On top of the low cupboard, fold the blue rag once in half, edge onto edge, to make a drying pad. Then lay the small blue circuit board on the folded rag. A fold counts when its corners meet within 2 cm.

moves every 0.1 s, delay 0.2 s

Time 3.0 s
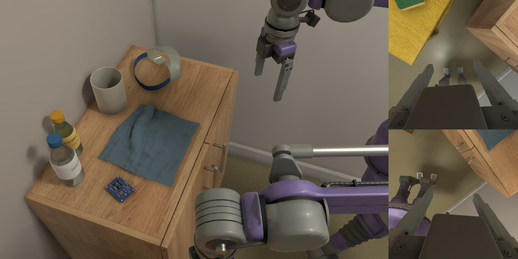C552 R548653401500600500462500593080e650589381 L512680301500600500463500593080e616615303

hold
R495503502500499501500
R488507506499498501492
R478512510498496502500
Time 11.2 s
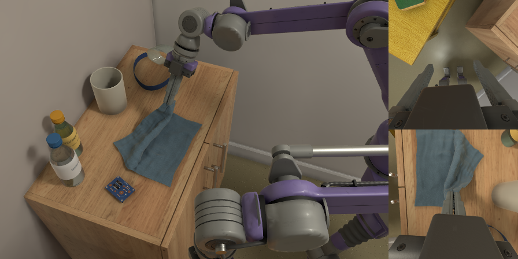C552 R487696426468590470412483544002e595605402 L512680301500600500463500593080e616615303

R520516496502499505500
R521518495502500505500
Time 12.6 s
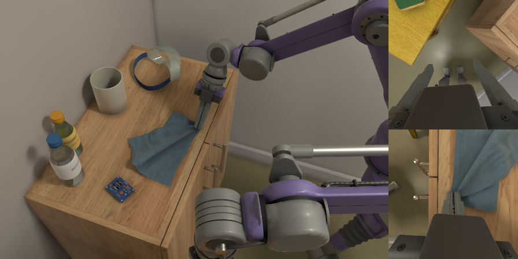C552 R508718420475591467409490540002e597604402 L512680301500600500463500593080e616615303

R500500500
hold
hold
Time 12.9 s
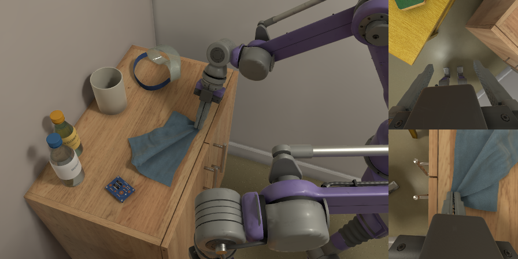C552 R508718420475591467409490540002e597604402 L512680301500600500463500593080e616615303

hold
hold
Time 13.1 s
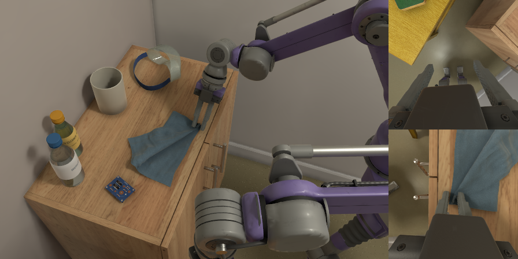C552 R508718420475591467409490541023e597604402 L512680301500600500463500593080e616615303

R500499500
R500492500
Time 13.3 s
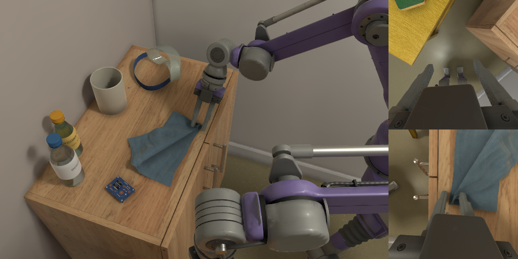C552 R508718420475591467409490540024e597604402 L512680301500600500463500593080e616615303

R499483500
R494477499
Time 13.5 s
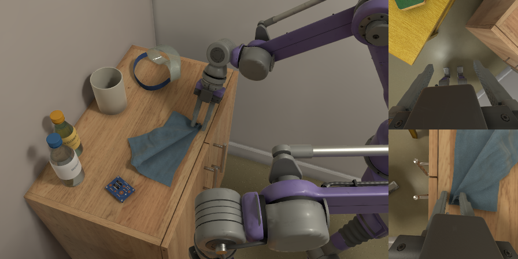C552 R508718420475591467409490540024e597604402 L512680301500600500463500593080e616615303

R489476497500502499500
R485484497500508497500
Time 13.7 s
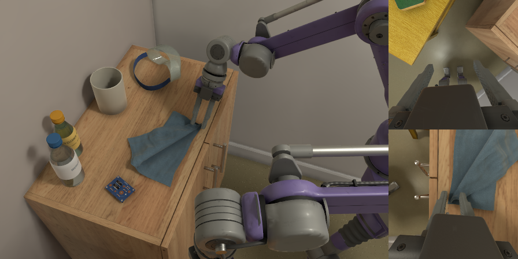C552 R508714421475591467409490540024e599603401 L512680301500600500463500593080e616615303

R482494497501513496500
R478499496502515496500
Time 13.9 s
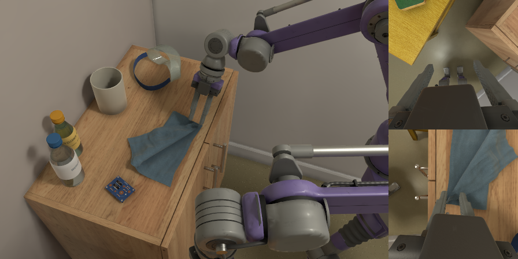C552 R506709420475591467410490542024e600602400 L512680301500600500463500593080e616615303

R474500495502516495500
R473501495502516495500
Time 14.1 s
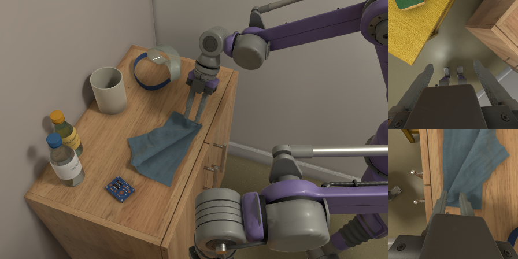C552 R502707419475592470414493550024e599602400 L512680301500600500463500593080e616615303

R473501495502516495500
R473500494502516495500
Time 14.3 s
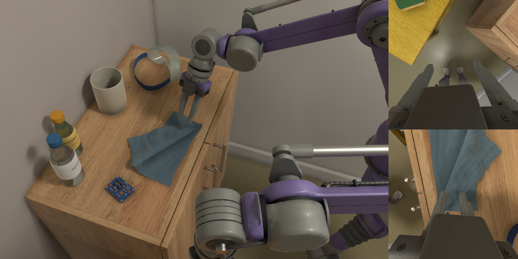C552 R496707418475593474420495560024e597604399 L512680301500600500463500593080e616615303

R473500495502516496500
R473501495502516496500
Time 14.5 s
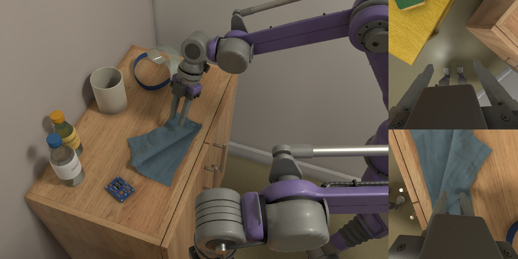C552 R490707417476595479428498569024e593606399 L512680301500600500463500593080e616615303

R473501495502516495500
R474500495502516495500
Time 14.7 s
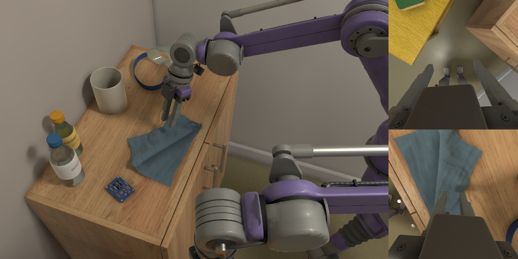C552 R486707417477596482435499576024e590609398 L512680301500600500463500593080e616614303

R475500494502516495500
R479501496502515495500
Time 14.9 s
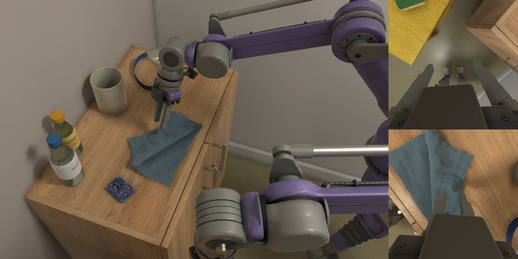C552 R480707415479597486444500583024e585613398 L512680301500600500463500593080e616614303

R482503497502514496500
R479507496501510498500
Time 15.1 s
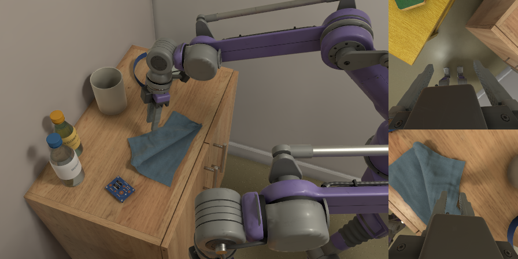C552 R473707414482598491458501591024e581617398 L512680301500600500463500593080e616614303

R475511494500505499500
R477513494
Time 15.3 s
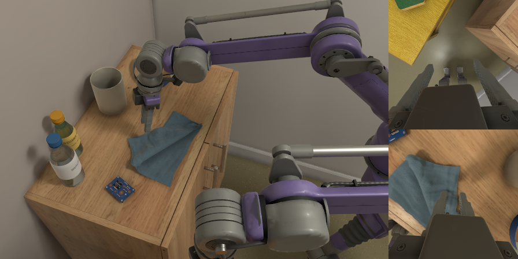C552 R469708414485599494468501595024e577622397 L512680301500600500463500593080e616614303

R484513496
R492507498
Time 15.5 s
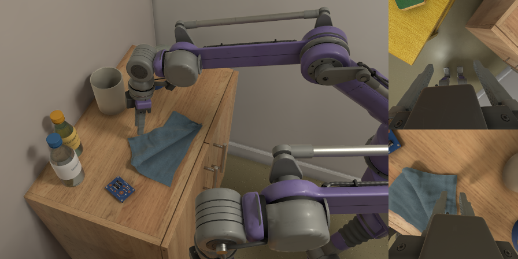C552 R463710412486599495472501596024e572628398 L512680301500600500463500593080e616614303

hold
hold
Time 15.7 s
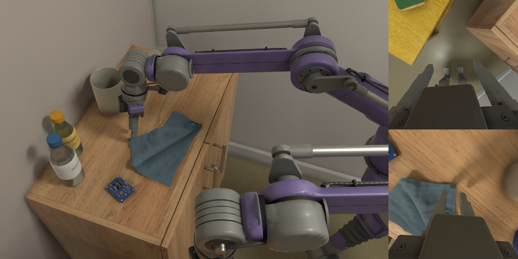C552 R459713411486599495472501596024e569633398 L512680301500600500463500593080e616614303

hold
R500501500
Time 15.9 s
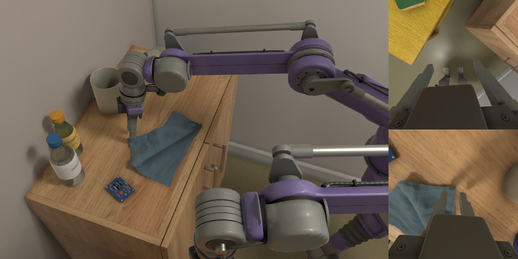C552 R459713411486599495472501596024e569634398 L512680301500600500463500593080e616615303

R499506499499501499500
R499510498
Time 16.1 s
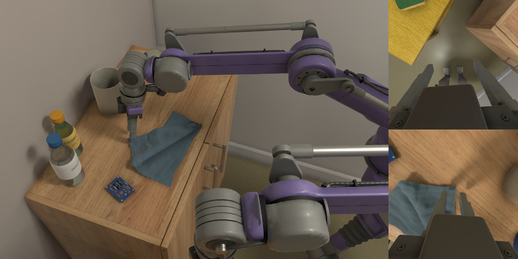C552 R459713411485599495472501596024e569634398 L512680301500600500463500593080e616615303

R498513498
R498513498499500500500
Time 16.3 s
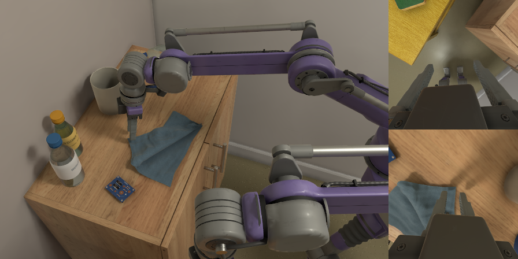C552 R458714411486599495473501596024e568635398 L512680301500600500463500593080e616615303

R499508499
R500505500
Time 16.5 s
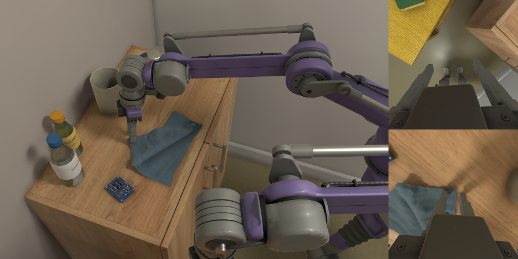C552 R458717411486599494473502596024e568637398 L512680301500600500463500593080e616615303

R500505500
R499505500
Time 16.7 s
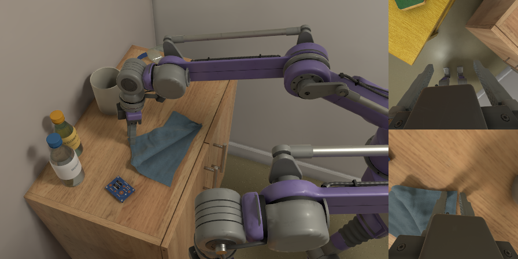C552 R458719410486599493473503596024e567638398 L512680301500600500463500593080e616615303

R499505500
hold
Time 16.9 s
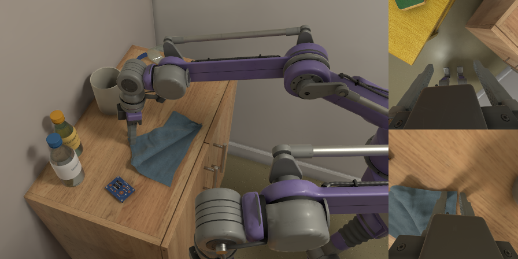C552 R458720410486599493473503596024e567638398 L512679301500600500463500593080e616614303

hold
R499505499501500500491
